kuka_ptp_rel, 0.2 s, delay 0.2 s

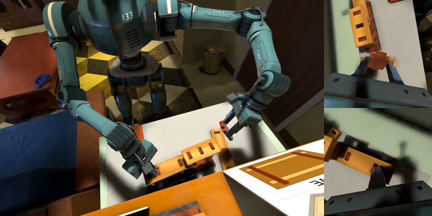R joints 62 -4 -58 57 -132 75 -1, 590 95 137, 28 33 -90, 77 -64 1, 0. L joints 83 75 -87 89 -71 73 -91, 474 388 194, 15 -38 -91, -96 16 -22, 49. Torso joints 442. Base. Camera 710 155 705, -57 -1 -82, 8 99 -7

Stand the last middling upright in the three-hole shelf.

L: PTP_REL {A1 -0.42, A2 -1.54, A3 1.55, A4 -3.06, A5 5.85, A6 0.38, A7 2.37}
L: GRIP(38.9)
